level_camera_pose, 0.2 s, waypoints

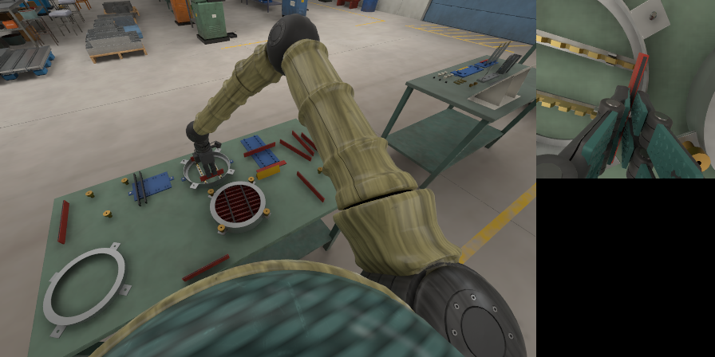R -273 697 643, 1 100 0, 49 0 -87, 5. Base. Camera 776, 0 76 65, 100 0 0
R432674411501600500549500413005 B500500500

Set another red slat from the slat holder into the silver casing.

R432675411501600500549500413000
